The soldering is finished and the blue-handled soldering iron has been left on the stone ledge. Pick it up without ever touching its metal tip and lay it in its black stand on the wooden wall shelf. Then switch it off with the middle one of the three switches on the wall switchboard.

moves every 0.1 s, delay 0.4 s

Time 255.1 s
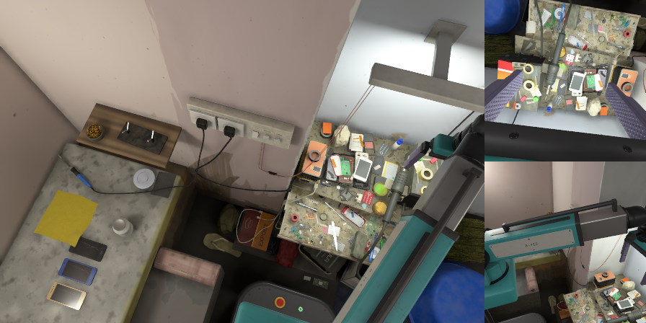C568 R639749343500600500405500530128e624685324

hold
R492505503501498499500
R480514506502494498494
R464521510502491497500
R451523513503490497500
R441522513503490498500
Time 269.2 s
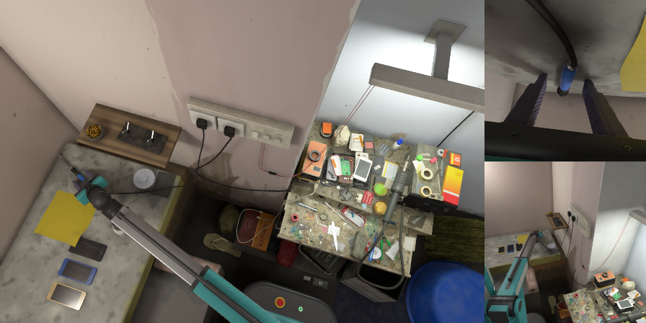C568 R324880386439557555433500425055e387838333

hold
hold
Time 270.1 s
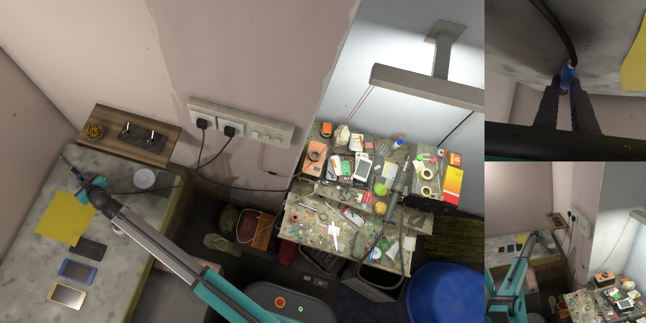C568 R324880386438556555433500425015e387838333

R519459488502498499500
R522458488502497499500
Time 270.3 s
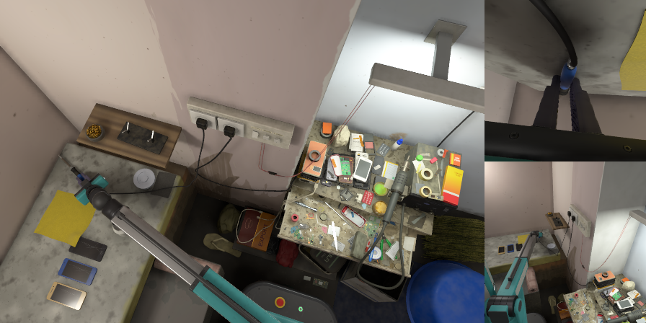C568 R325877385438556555433500425015e389833332

R525458487502496499500
R527456487503495499500
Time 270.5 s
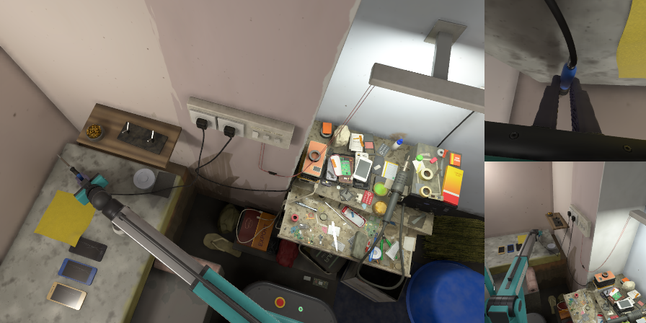C568 R328869383438556554434500425015e393826329

R528455487504495499500
R529455487504495499500
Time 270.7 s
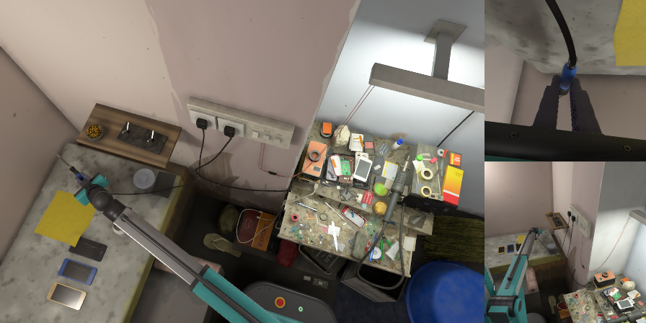C568 R333860380437556554435502424015e398819327

R530455488503495498500
R531454490503496498500
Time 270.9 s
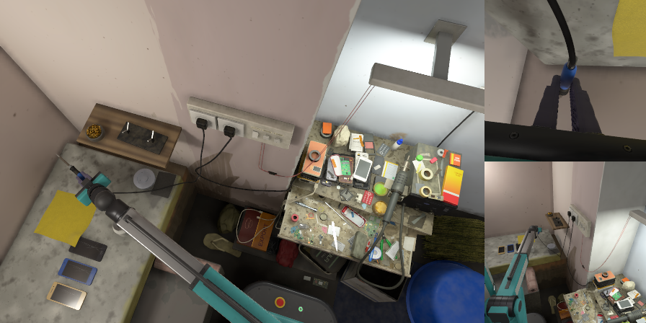C568 R338851377436556553438504422015e405811325

R531453491503496499500
R531453491503496499500
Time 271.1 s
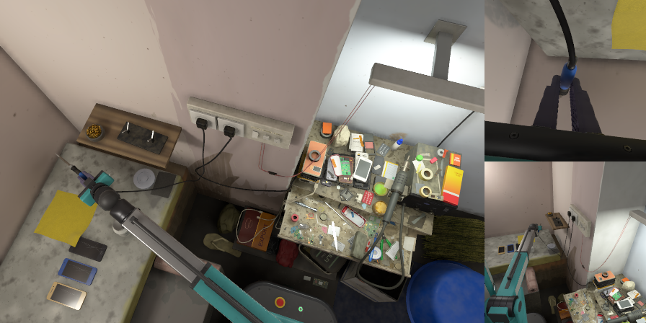C568 R344842375435555552441506420015e412803322

R531453493502496499500
R532454495502495499500
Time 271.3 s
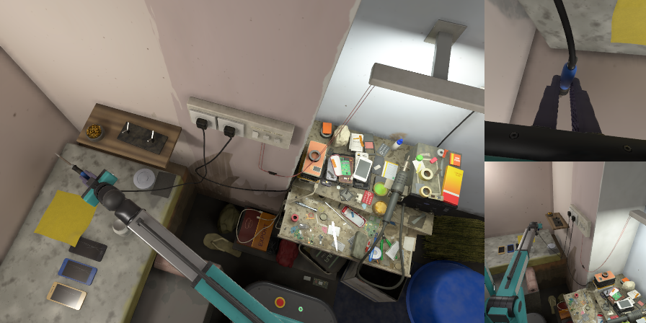C568 R351832372434555551444509418015e418795320

R532454497502494500500
R533454500502494501500
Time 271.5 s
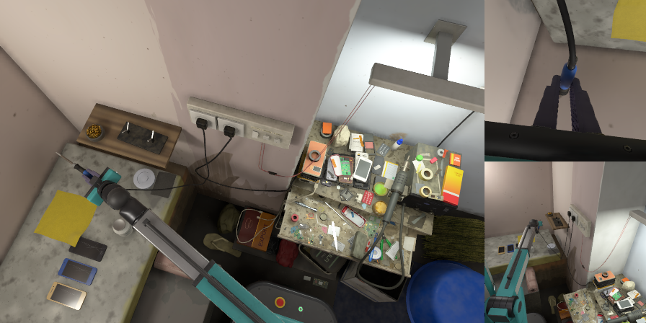C568 R357822370433554550446511416015e425787318

R534455504502495500500
R535457507503495499500
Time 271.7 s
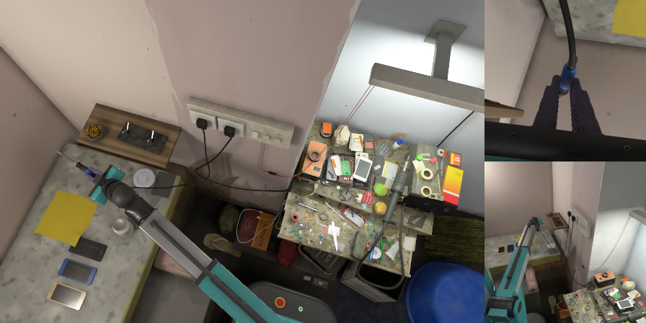C568 R364812368431554549449513415015e432779318

R536461512503495499500
R538465517502496498500
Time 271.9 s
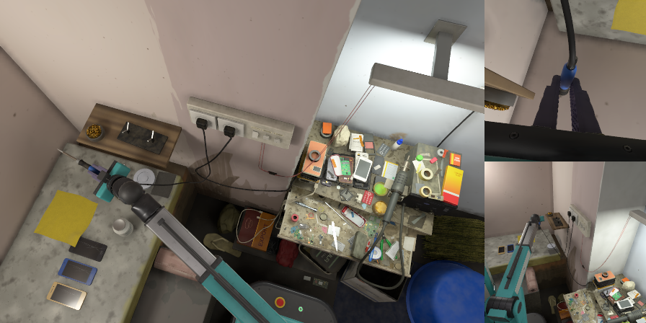C568 R371802368429553547453514413015e440771319

R539471521502497496500
R539476524502498495500
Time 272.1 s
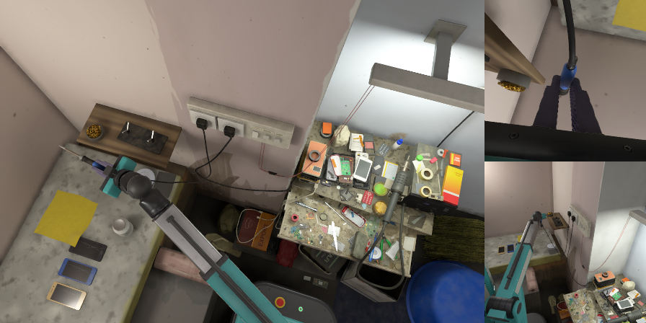C568 R378793369428552545456516411015e447763321

R537485529501499495500
R534493531500499495500
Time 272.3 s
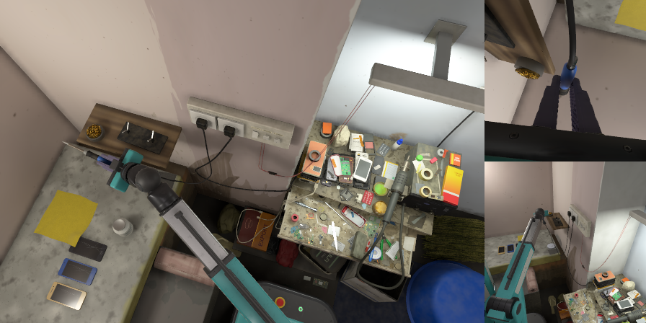C568 R386785372427552543460518410015e455757325

R528502531500499495500
R522509529501500496500
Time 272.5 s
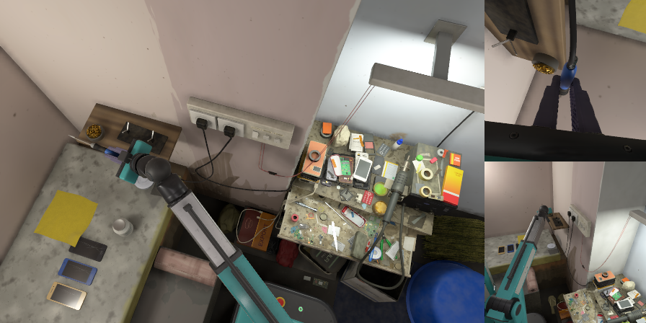C568 R395779376427554542463520410015e461751330

R513513525
R508513519
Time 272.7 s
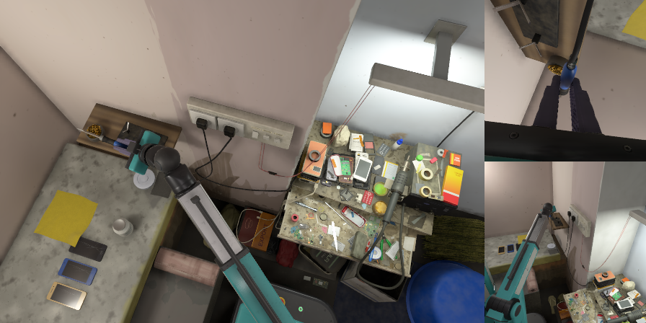C568 R402777382429557542464522409015e466748336

R504509511500500499500
hold
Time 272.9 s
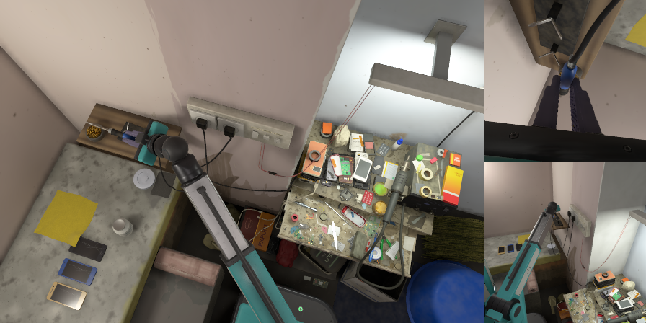C568 R408777388431559541466523409015e469748342

hold
hold
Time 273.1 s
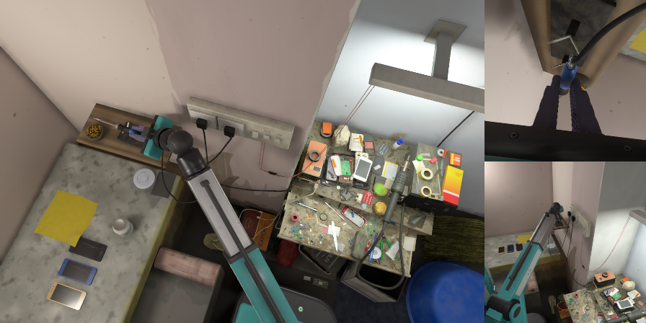C568 R410780393431559542465524409015e470750345

hold
hold
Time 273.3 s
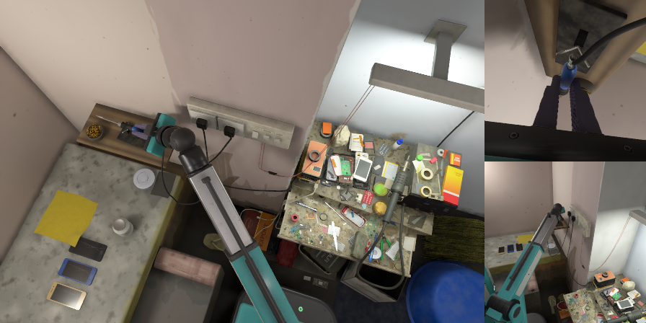C568 R411782395432560542466524409015e470750346

hold
hold
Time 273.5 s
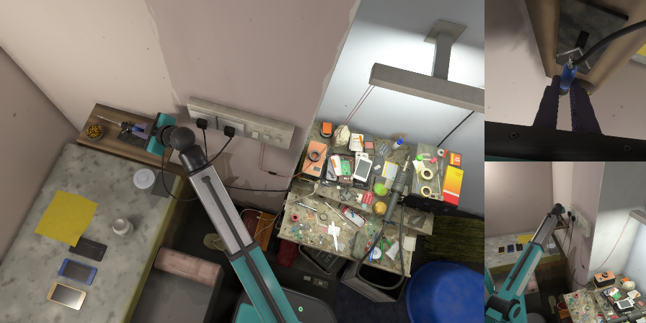C568 R411782395432560542466524409015e470750346

R500500500
hold
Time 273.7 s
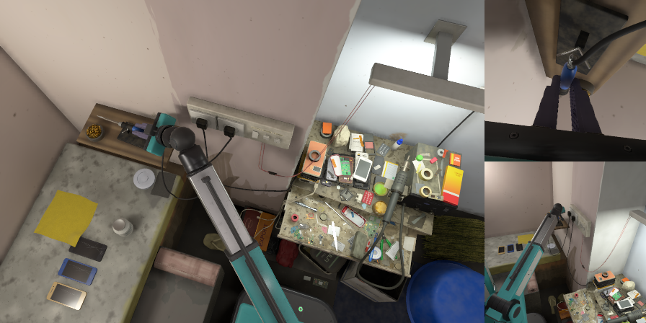C568 R411782395432560542466524409015e470750346

hold
hold
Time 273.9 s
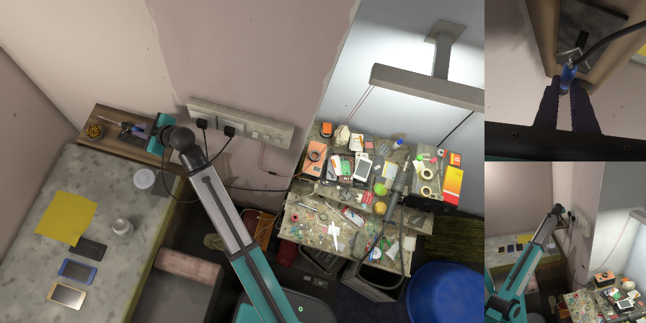C568 R411782395432560542466524409015e470750346

hold
hold
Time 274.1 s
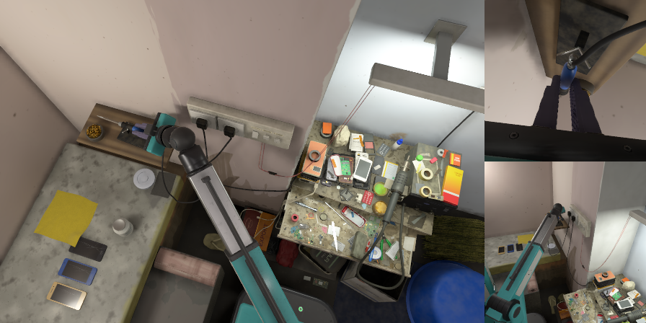C568 R411782395432560542466524409015e470750346

R500502500
R500504500
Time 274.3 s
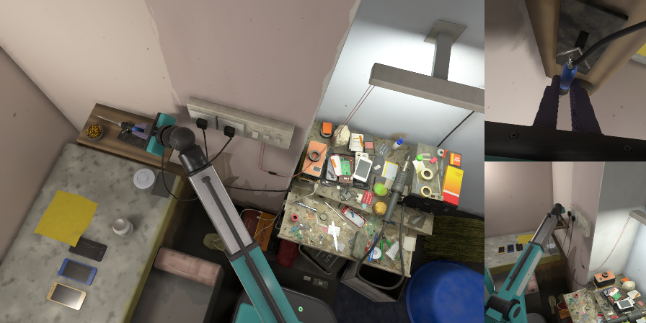C568 R411782395432560542466524409015e470750346

R500505500
R500505500
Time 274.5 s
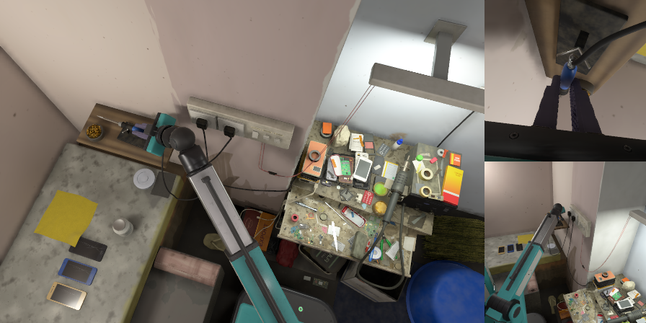C568 R411782395432560542466524409015e470750346

R500506500
R500506500
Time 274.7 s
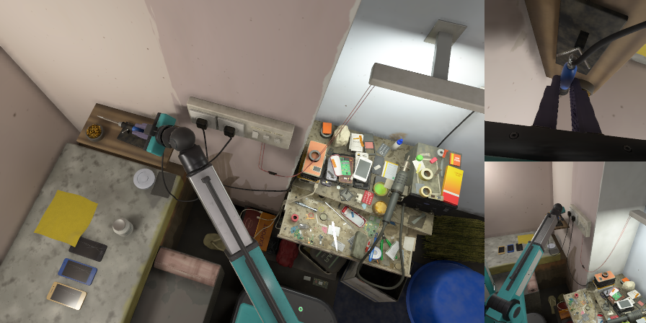C568 R411783395432560542466524409015e470751346

R500506500
R500506500500501501500
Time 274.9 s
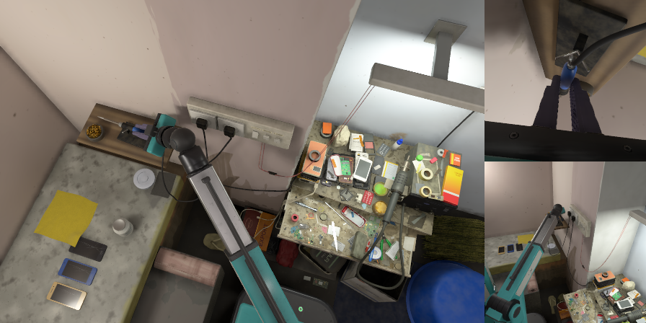C568 R411784395432560542466524409015e470752346

R500506500
R500506500
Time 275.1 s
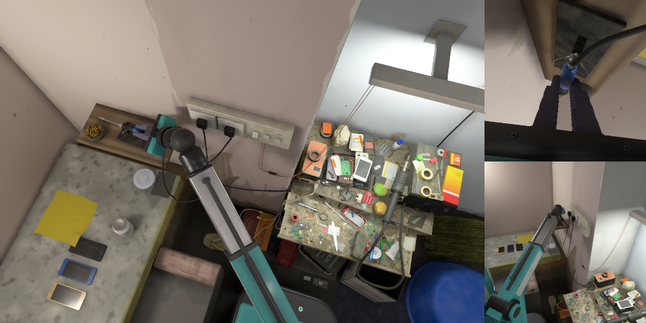C568 R411785395432560542466524409015e470753346

R500505500
R500499500
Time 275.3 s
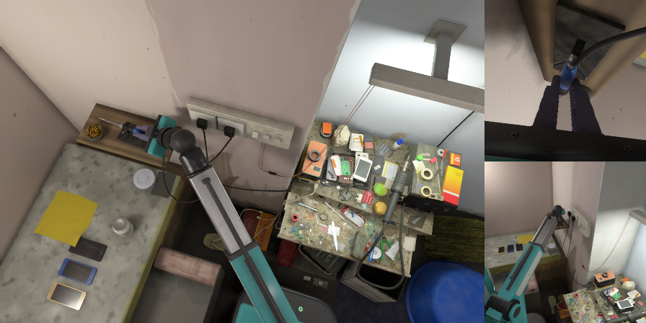C568 R411786395432560542465524409015e470755346

hold
hold
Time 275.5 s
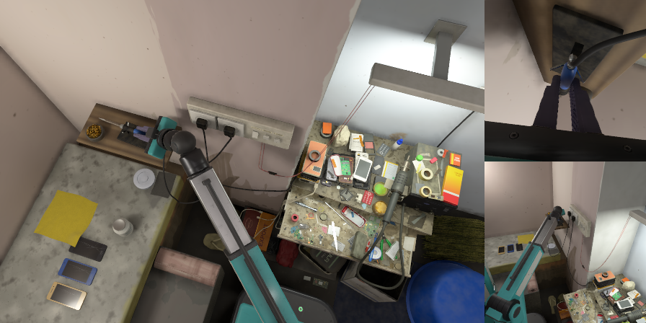C568 R411787395432559543465524410015e470756346

hold
hold
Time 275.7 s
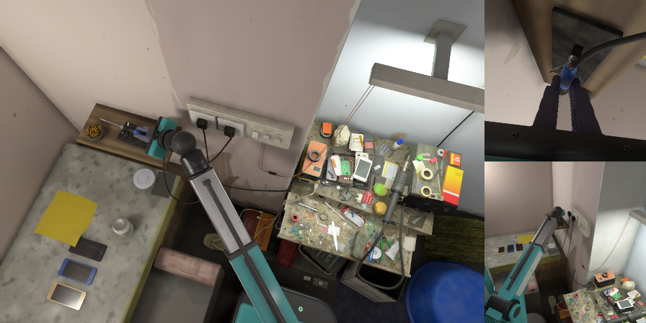C568 R411788395431559543465524410016e470756346

hold
R500500500500500500514
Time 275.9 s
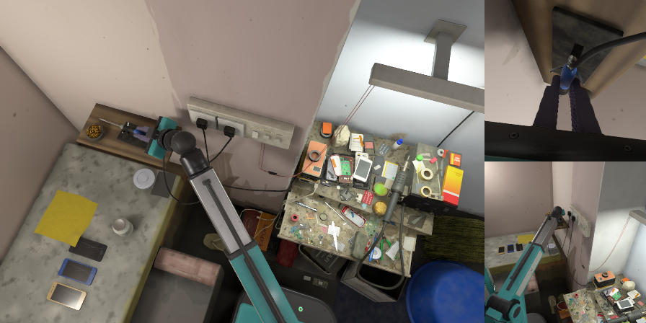C568 R411788395432559542465524410015e470756346

hold
hold
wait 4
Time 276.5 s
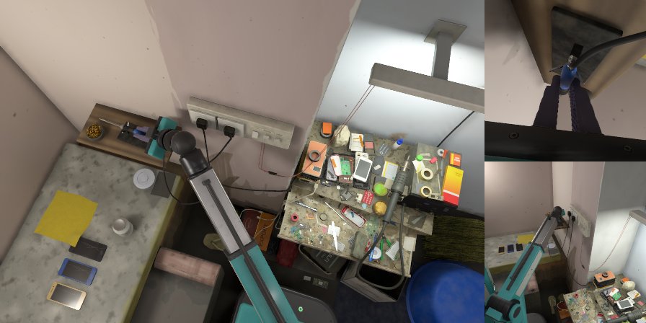C568 R411788395432560542465524410015e470756346

hold
hold
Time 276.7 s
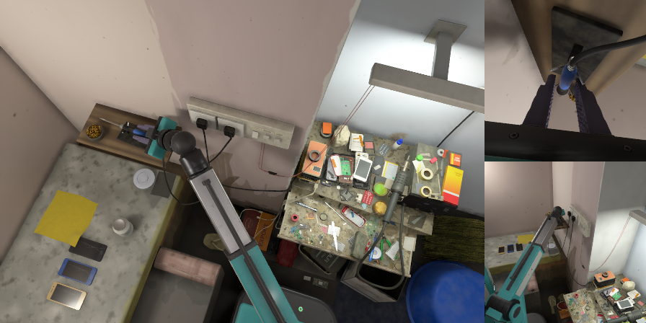C568 R411787395432559542465524410029e470756346

R502488497
R504477493
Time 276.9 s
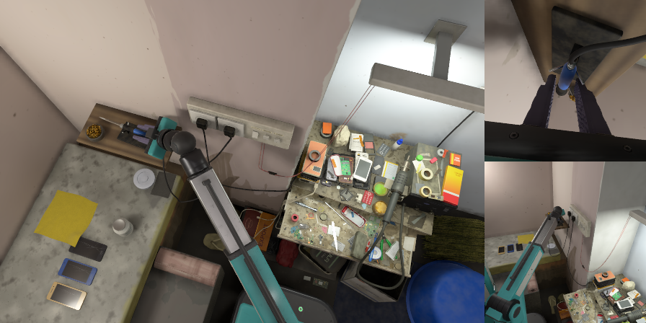C568 R411787395432559542465524410029e470756346

R507470489501500499500
R510471487501501498497
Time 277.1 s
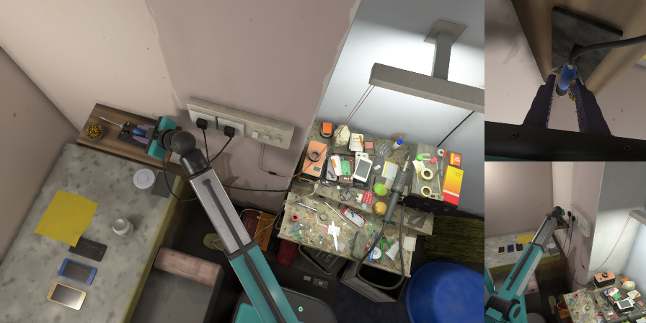C568 R411787395432559542465524410029e470756346

R520474480503503493500
R531478472506506488500
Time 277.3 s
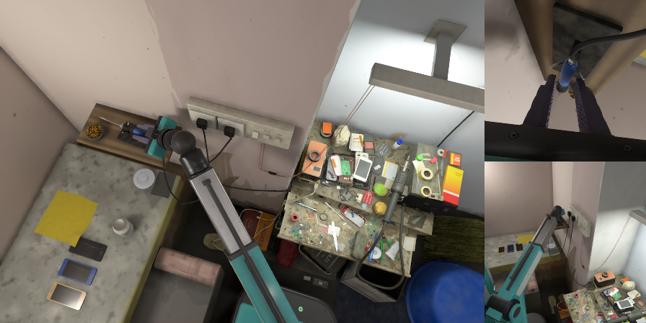C568 R412783394432559543464524410029e471752344

R540482467508508485500
R545485468508509484489
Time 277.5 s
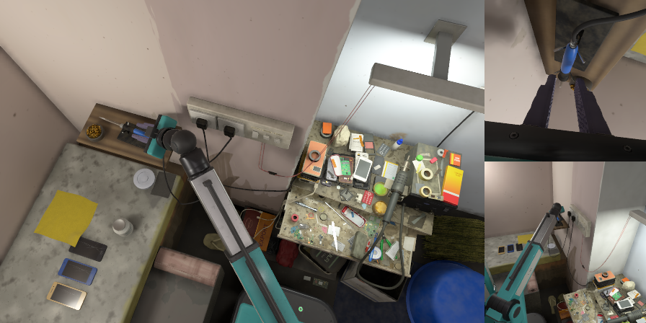C568 R414777391433560543464525410029e472746341

R549488471508509483500
R553488474509509482496
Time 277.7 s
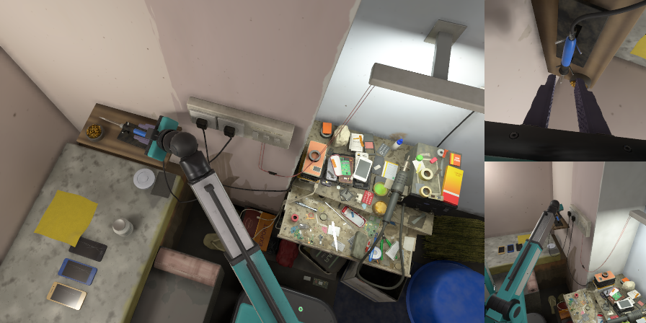C568 R420772385439563548463532413029e474740333

R557489477509510482500
R560489480508510482496
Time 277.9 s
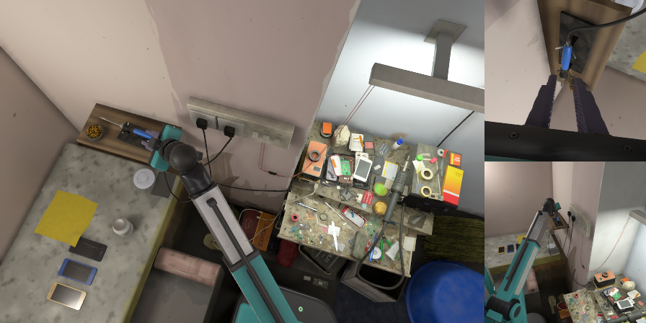C568 R429768378450566556462541417018e476736322

R561490482508510483500
R562490484508509483500
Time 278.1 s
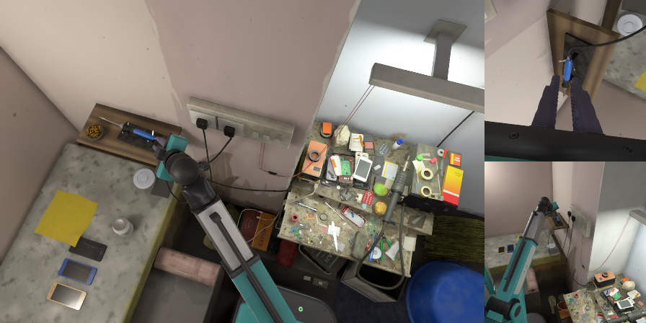C568 R440766373462568563463551423014e478733312

R563490486508509483500
R563489488508509483491
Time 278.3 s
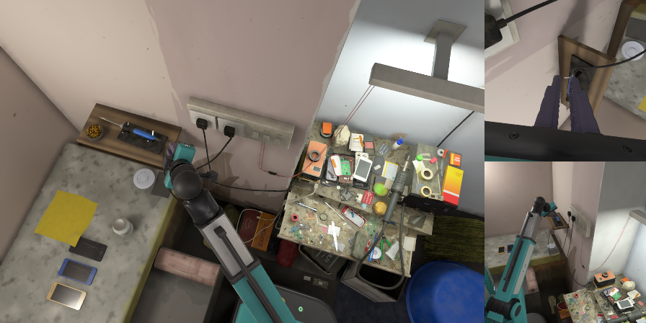C568 R452763368475567570464560429009e481732304

R561490492507509484500
R558491497507508486500
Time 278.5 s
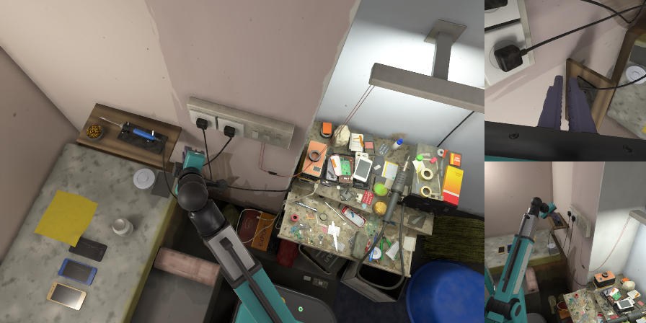C568 R465761364488565575468569435009e485732297

R554492502506507488500
R551493505505506490500
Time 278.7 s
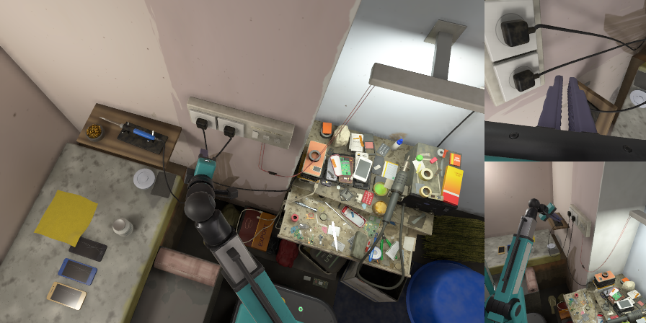C568 R478759362500561579472576441000e490733292

R548494508504505492500
R544495510504504493500
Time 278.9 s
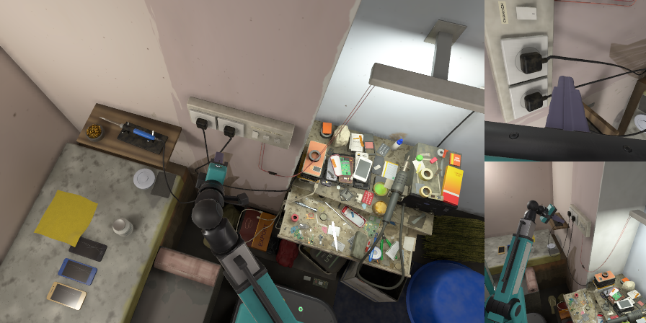C568 R491757361510557582477581446000e494734289

R537496510503503494500
R529496509502503495500
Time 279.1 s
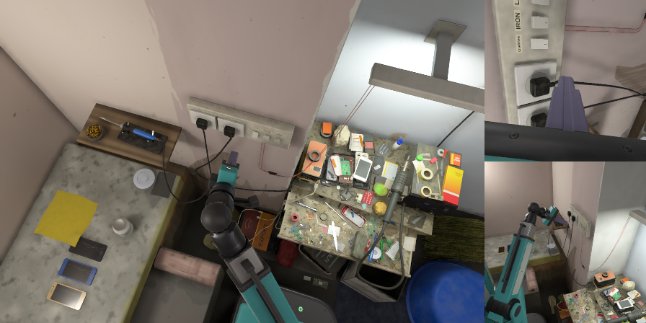C568 R501755362517553583481585450000e499736289

R517498505
hold
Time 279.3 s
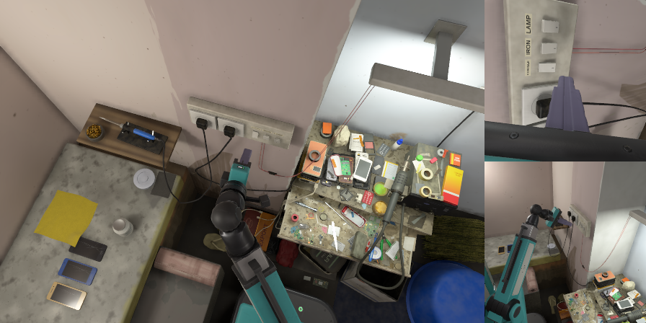C568 R511754364522550584484587453000e504737289

hold
hold
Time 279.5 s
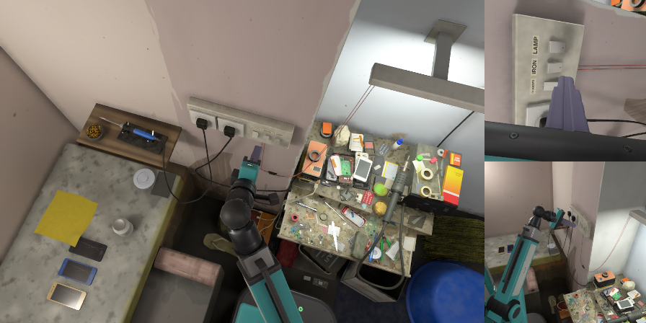C568 R517754365526548584486588454000e508738291

R500500501
R501500503
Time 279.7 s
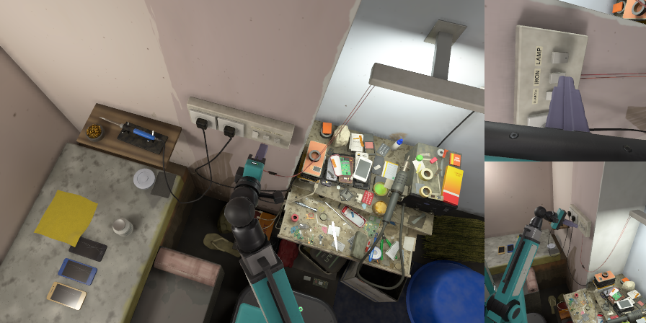C568 R519753366526547584486588455000e508738291

R501500505
R501500506
R501500506
